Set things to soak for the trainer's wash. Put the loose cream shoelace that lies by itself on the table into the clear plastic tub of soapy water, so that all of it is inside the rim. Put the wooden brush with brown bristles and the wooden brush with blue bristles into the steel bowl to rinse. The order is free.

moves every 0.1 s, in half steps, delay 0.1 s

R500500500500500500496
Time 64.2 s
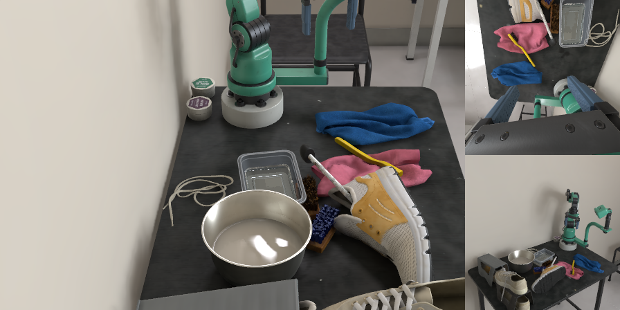C537 R538635518499600496403498477076

R493506492490504501500
R482518476477512503500
R466532455462522506500
R453544438449530508500
R442552432444538509500
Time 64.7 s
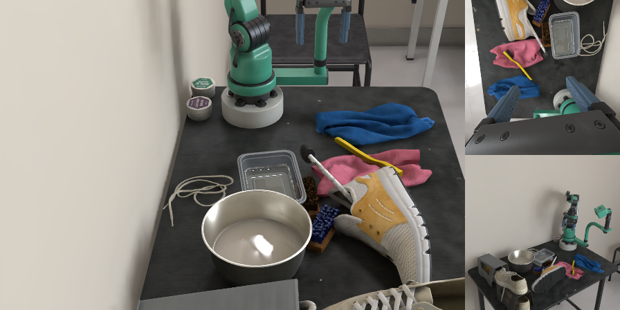C537 R533640512495597477401492489072

R433558429442544512500
R424560432447550511500
R416564442453552510500
R408568456460554502500
R401572468465554496500
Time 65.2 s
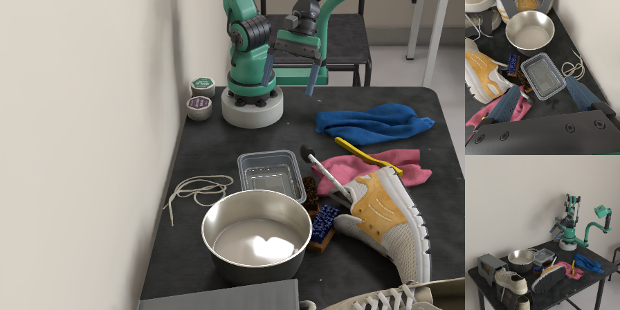C537 R515655495469576443407488535072

R396576479475556488500
R398576489486556480500
R402578498497556473500
R406582503509558468500
R418584506520558465500
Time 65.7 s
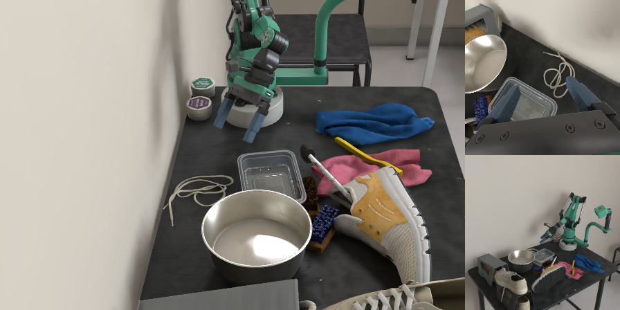C537 R489675491454575452435508576072

R430584508529556462500
R454580508529544466500
R468578507526532471500
R484568504517520482500
R494554503
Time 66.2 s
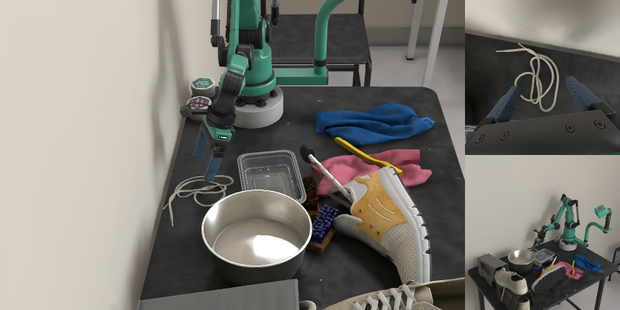C537 R475696493466593488471501596072

R499534502503502499500
hold
hold
hold
hold
R501506498
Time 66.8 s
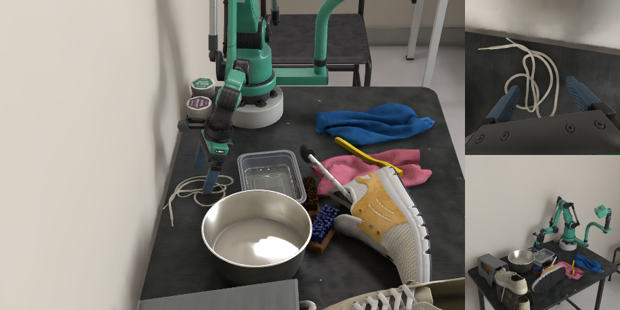C537 R474702493467594491473500596072

R499512497
R499514497
R500510500
R500506500
R500504500
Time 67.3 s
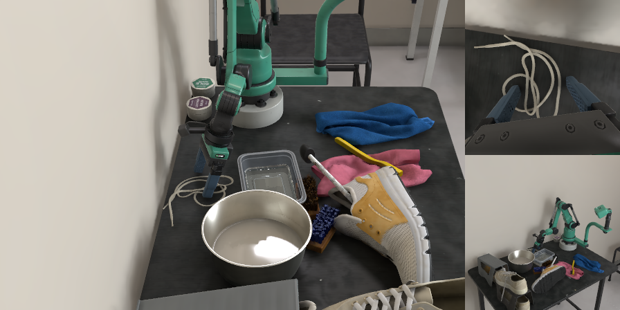C537 R474705493467594491473500596072

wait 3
R500502500500500500460
R500502500500500500460
R500500500500500500460
hold
hold
R500500500500500500460
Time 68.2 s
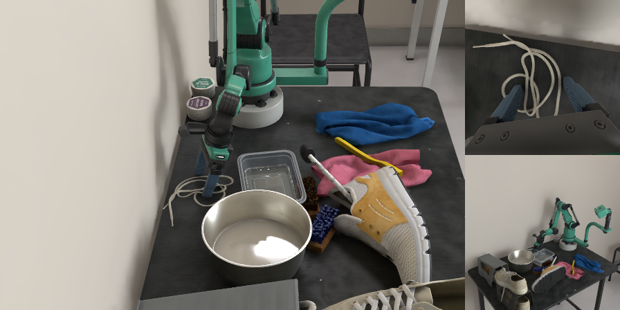C537 R474705493467594491473500596053

R500500500500500500490
R500500500500500500493
R500500500500500500494
R500500500500500500494
R500500500500500500492
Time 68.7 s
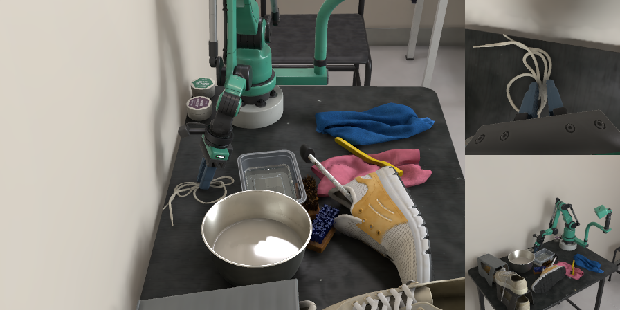C537 R474705493467594491473500596017

R500500500500500500494
hold
hold
hold
hold
hold
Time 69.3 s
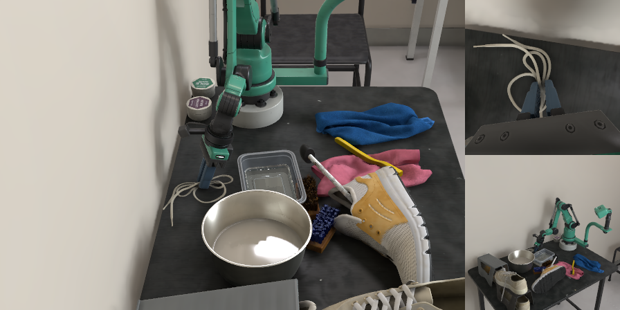C537 R474705493467594491473500596008

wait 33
R500490500497498501500
R502472501493498505500
R504448498486496508500
R507430495482494511500
R515414495479494513500
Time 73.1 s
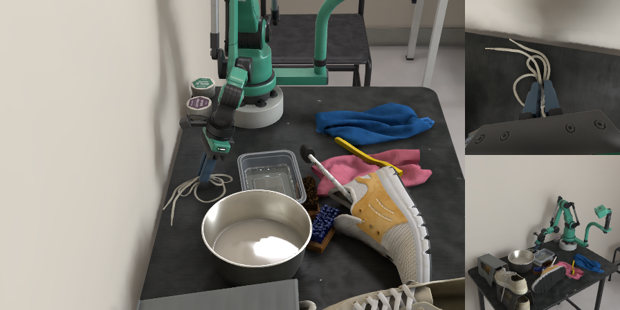C537 R475699493464592486472504596006

R522406494476494514500
R527398493476492514500
R531392490479492513500
R535386488480494511490
R538386487481494510500
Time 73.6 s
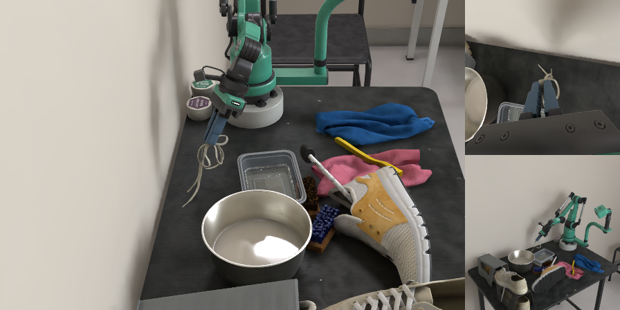C537 R481674491456583466464519592006

R546388485482494508500
R555404481485496505500
R563422479490496506500
R569446477493498505500
R569468477495498501500
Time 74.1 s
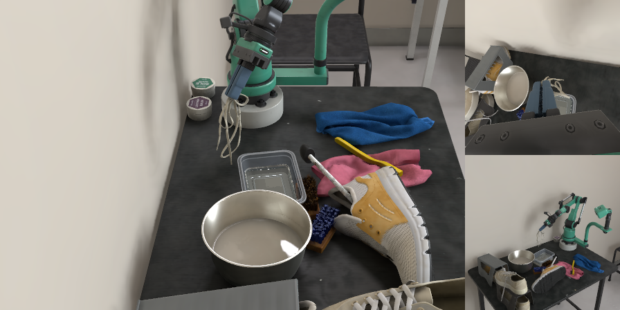C537 R493649487452574453459529587002

R560486480497498501500
R551494484497498501500
R538500487
R526500492
R512500495
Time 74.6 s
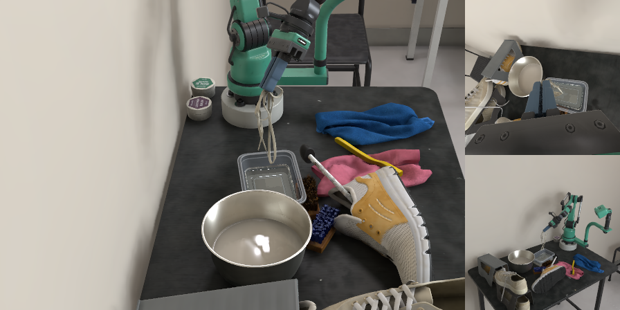C537 R508644482452572450458531585002

hold
hold
hold
hold
R495524497
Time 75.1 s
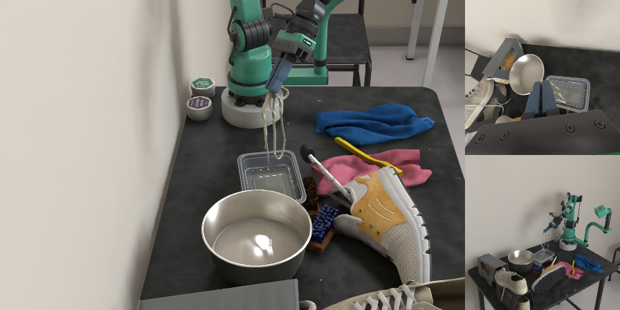C537 R509644482452572450458531585002

R489550496
R490574497501500498500
R497590498
R500600500
R503598502504500498500
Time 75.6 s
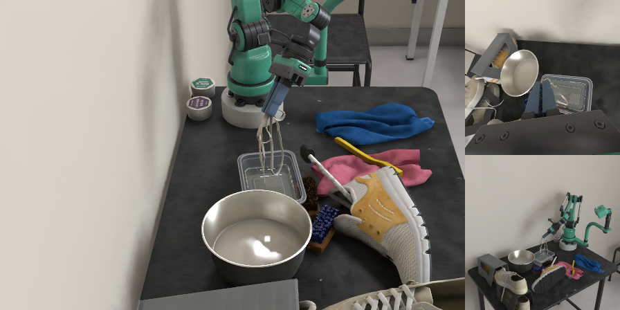C537 R508658481452572450458531585002

R505600503
R507600504505500496500
R505596503505500496500
R503588502
R503570502503500499500
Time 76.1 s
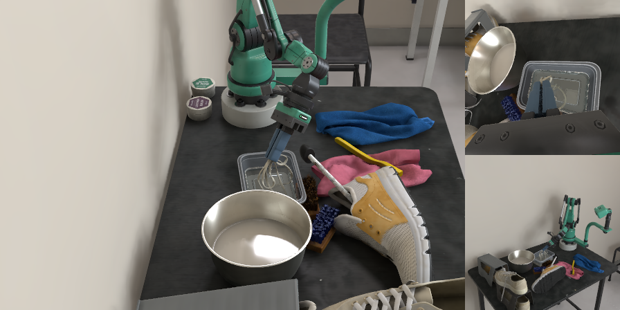C537 R509684482454575452458529586002

R503552502503500499500
R501528503
R499510502
hold
hold
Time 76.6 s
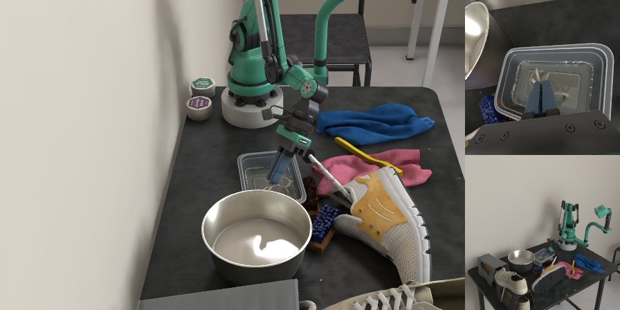C537 R509696482454576453459528587002

R500500500500500500540
R500500500500500500540
R500500500500500500540
R500500500500500500540
R500500500500500500532
hold
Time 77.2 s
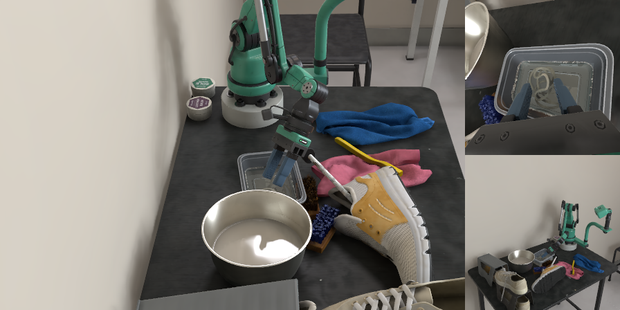C537 R509695482454576453459528587042

hold
hold
R502486501
R507464504
R512444503496496502500
R520430493487486506500
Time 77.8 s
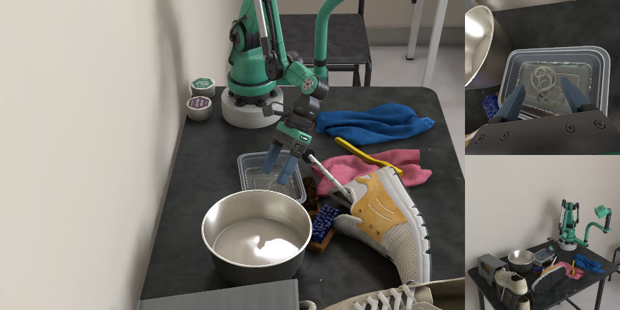C537 R510692482454576454459528587056

R531438470478470510500
R544460440473452514500
R555486417484444516500
R562506409505446515500
R559520414528454512500
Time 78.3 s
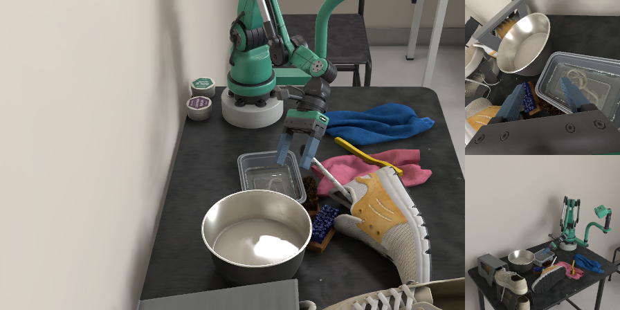C537 R519680471466563430432535565056

R552528422548464509500
R533532438556476507500
R511534453554484506500
R496536467541492505500
R491540479523496504500
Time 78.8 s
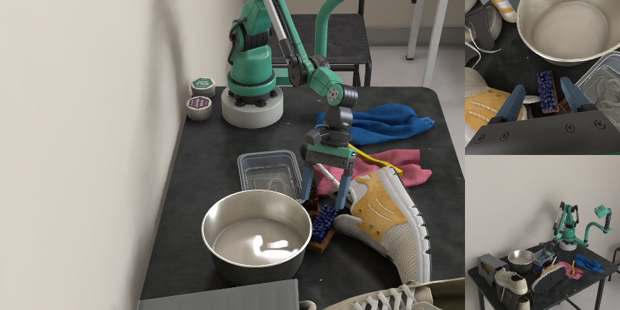C537 R530687453478584451414507550056

R494534487
hold
R498504499500500500500
hold
hold
R498514499
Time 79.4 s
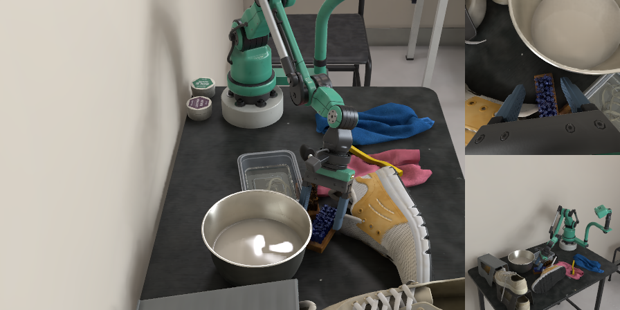C537 R528693450477589460413500549056

R498528496500502500500
R495538493
R495540493
R495538493
R497528494
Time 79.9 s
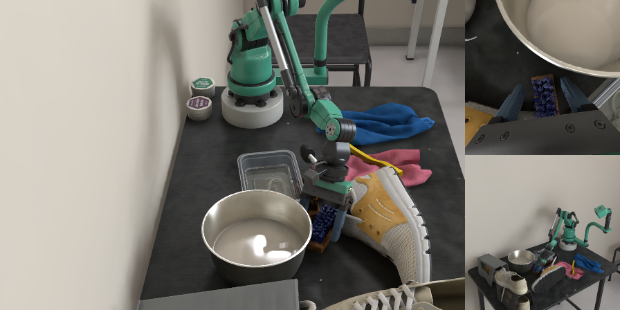C537 R528700449477589460413500549056

R498514496
hold
R500502500
hold
R500500500500500500460
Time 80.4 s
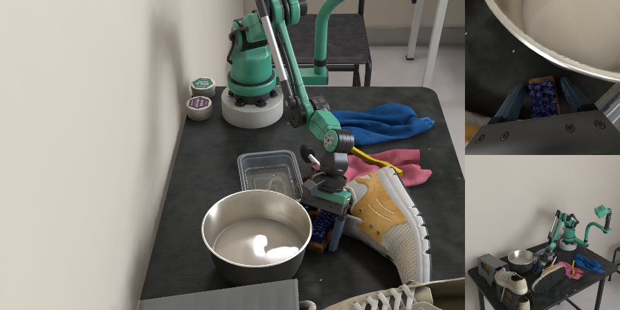C537 R527704448477589460413500549056

R500498500500500500460
R500500500500500500460
R500500500500500500460
R500500500500500500490
R500500500500500500490
R499498502500500500490
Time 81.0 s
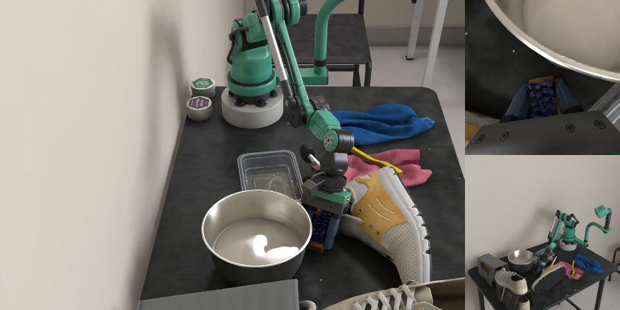C537 R527704448477589460413500549037

R499488506505498499500
R500476512512496495500
R500466516517494494500
R500462516517490494500
R505452519517488494500
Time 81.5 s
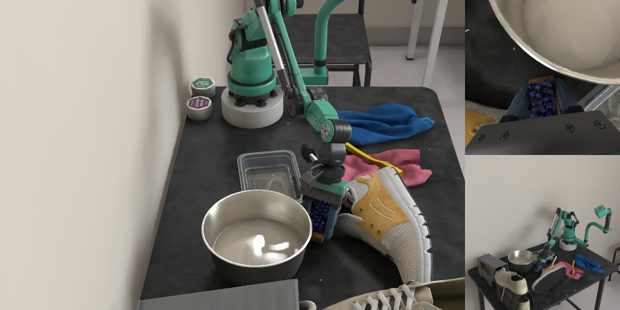C537 R527699451481593467411498546037

R510440519512488495500
R515422511495490501500
R515408495475492507500
R491404467461494507500
R460412442454496508500
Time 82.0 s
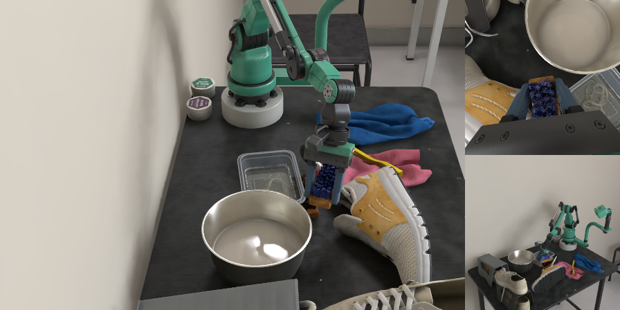C537 R530680452484591462408499538037

R426436429461502507500
R404466430473506507500
R392506444483510506500
R390540462493512505500
R402566482501514503500
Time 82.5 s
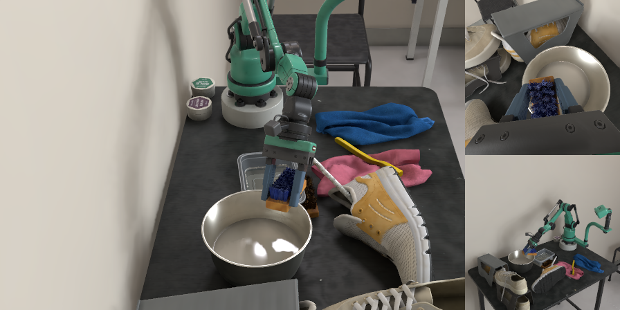C537 R508671436477577440409504541037

R420580495507514504500
R446582501510510503500
R467578504509506501500
R486564504505504499500
R497546501
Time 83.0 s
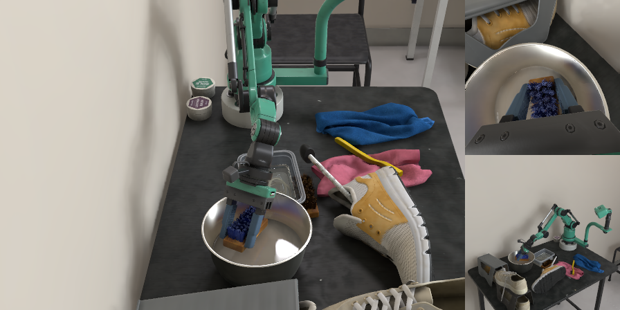C537 R492690435470579447413500549037

R502526501
hold
hold
hold
R500500500500500500510
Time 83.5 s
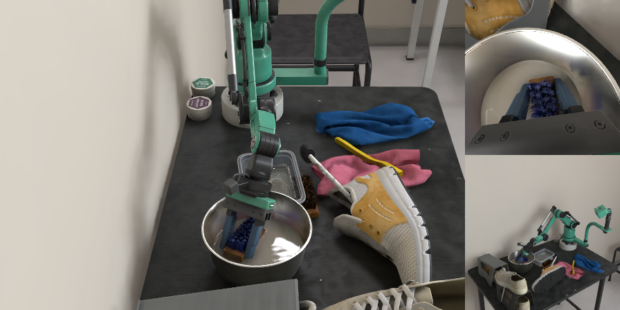C537 R492695435470580447413500550037

R500500500500500500508
hold
hold
hold
hold
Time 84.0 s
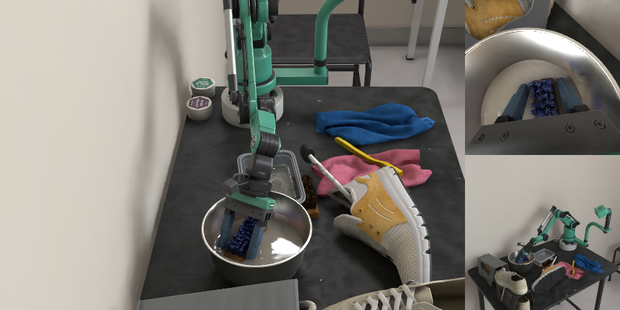C537 R492695435470580447413500550045

R501486503
R503462506
R513438517495496501500
R525424528485488505500
R545428547477476508500
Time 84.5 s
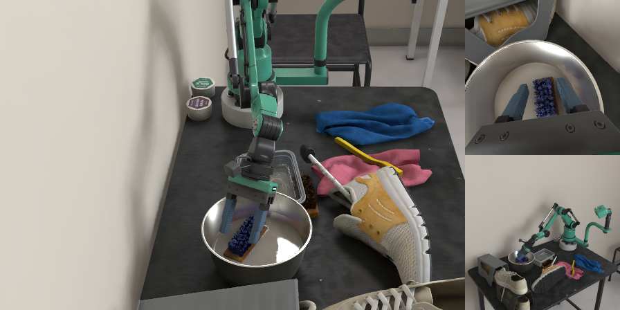C537 R494686438471578445412501548045

R568446565472464509500
R583468580477456508500
R589486586490454506500
R591502590508456502500
R591520590525458501500
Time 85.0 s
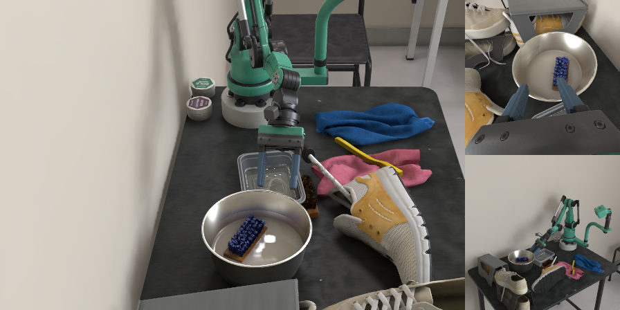C537 R513676457489566426401501515045

R579534578537466501500
R563542562544472500500
R544548540538482502500
R526550515525490501500
R511540502
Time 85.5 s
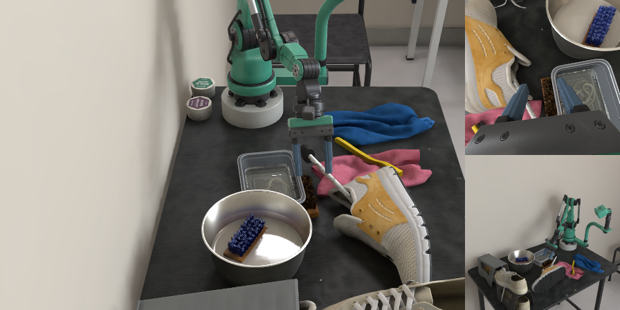C537 R529685473504585448400499491045

hold
hold
hold
hold
R500500500500500500467
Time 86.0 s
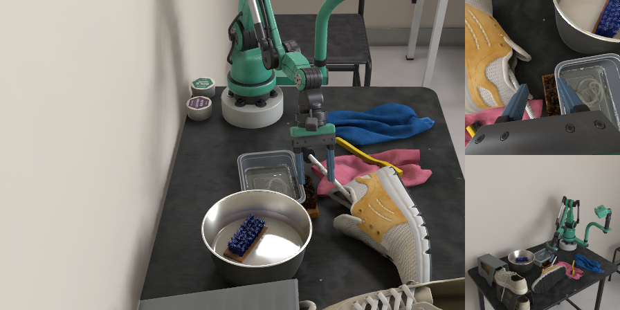C537 R530689472505586450400500490045

hold
hold
hold
hold
hold
R500504500
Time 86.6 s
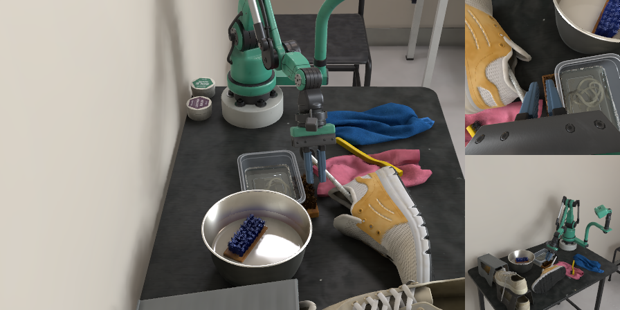C537 R530689472505586450400500490012

R498522499
R497540501
R499536502
R499520502
R500510500
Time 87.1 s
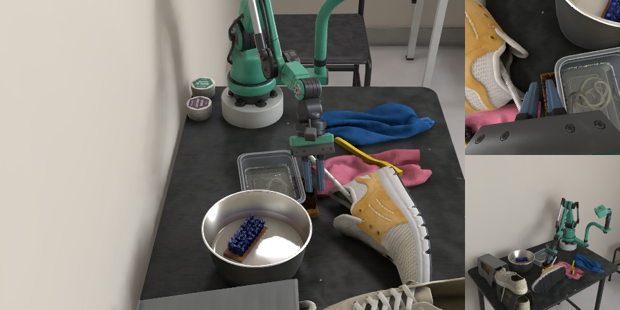C537 R529695472505586450400500490012

hold
R502502497
R502502492
R502502480
R502502469
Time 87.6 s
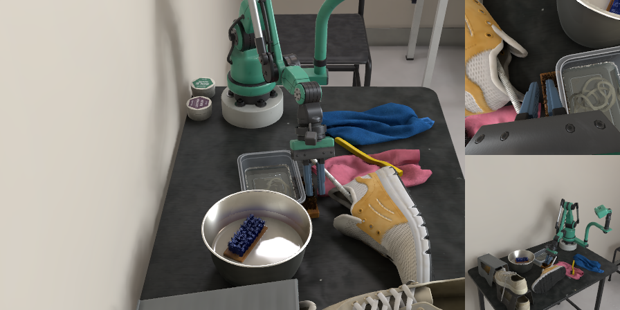C537 R530696472505586450400500490012

R503502460
R503502460
R503502460
R504502461
R505502459
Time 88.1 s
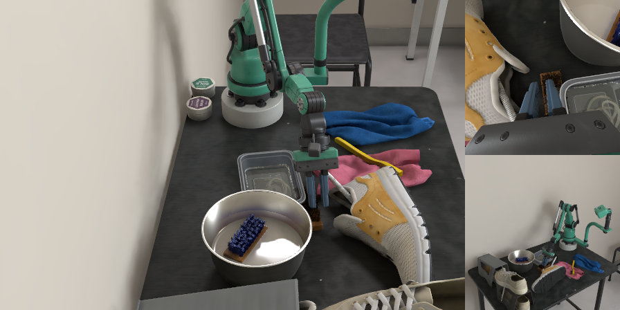C537 R530696463505586450400500490012

R504502461
R501494475
R497488489
R487490499
R477494503
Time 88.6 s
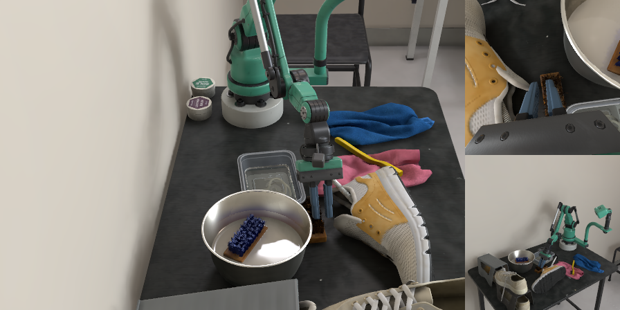C537 R531695456505586450400500490012

R480498502
hold
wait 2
R500500500500500500528
hold
hold
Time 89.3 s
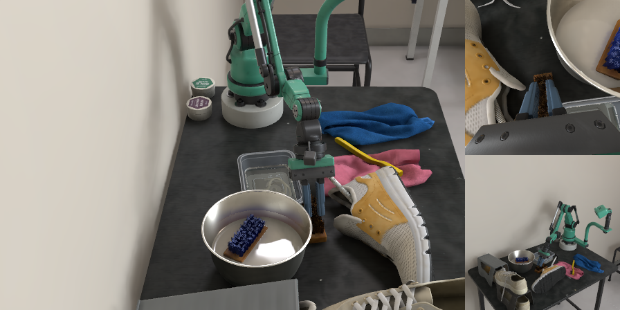C537 R528694456505586450400500490012

hold
hold
hold
R501506498
R500520493
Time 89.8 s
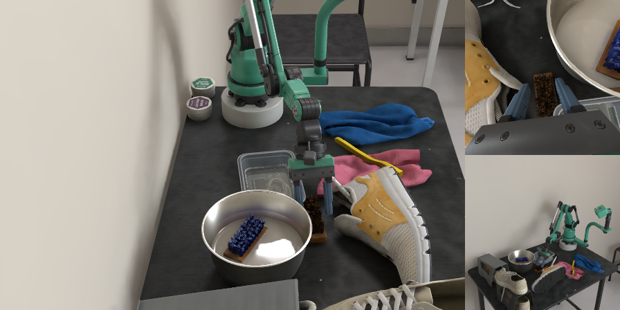C537 R528694456505586450400500490040

R502528489500502500500
R501528491
R500520496
R499510497
hold
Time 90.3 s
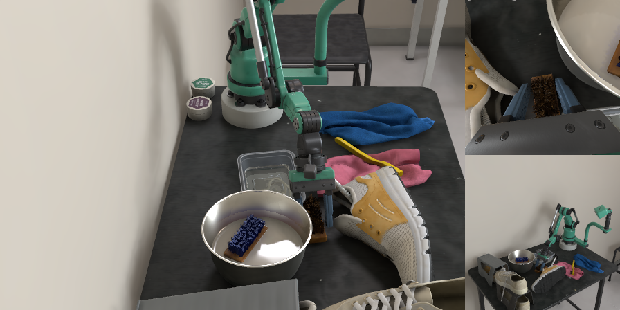C537 R528700454505586450400500491040

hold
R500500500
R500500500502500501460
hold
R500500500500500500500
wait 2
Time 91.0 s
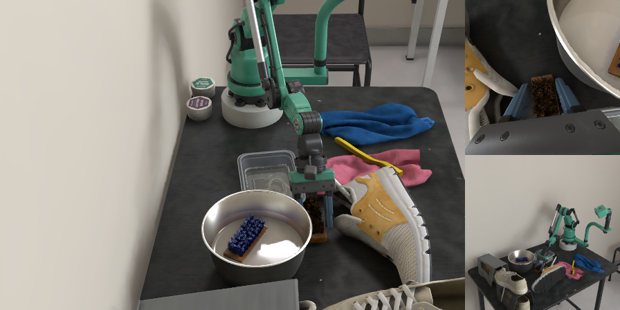C537 R528700454504587450400500491034

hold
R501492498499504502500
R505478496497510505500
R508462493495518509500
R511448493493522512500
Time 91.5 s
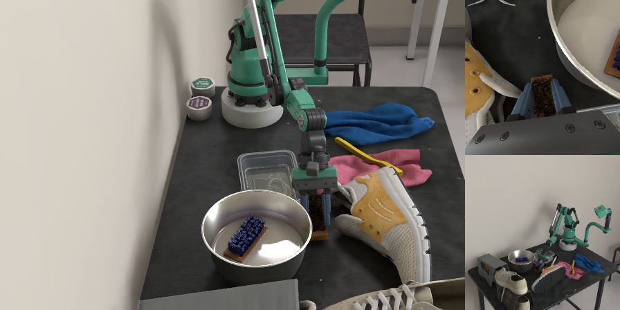C537 R528697453500586449400497496026

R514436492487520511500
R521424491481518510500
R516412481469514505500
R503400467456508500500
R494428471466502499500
